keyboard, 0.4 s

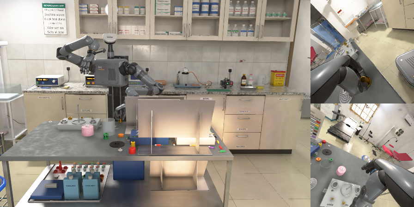R -488 238 1955, 0 100 0, -29 0 -96, 96, tips 17 -13 122, 29 106 123, 6 107 125, -18 107 121. L -269 615 1985, -1 100 0, 100 1 -4, 15, tips 17 -30 123, 25 -62 125, 6 -61 124, -13 -40 58. Base. Camera 656, 0 24 97, 100 -2 0

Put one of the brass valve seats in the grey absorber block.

L> a25 r44 s60 x15 thumb -1 -2 -1 index -1 2 0 middle 0 1 0 ring 0 -1 -1
